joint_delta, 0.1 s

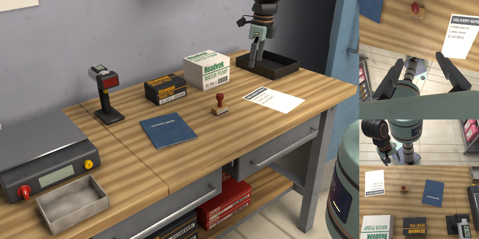R joints 52 30 -5 104 12 44 -43, 360 -436 233, 11 2 -99, -35 -93 -6, 72. Torso joints 275. Camera 422 700 668, 16 -85 -51, -99 -15 -6

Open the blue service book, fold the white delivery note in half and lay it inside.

R450546505476548455606495
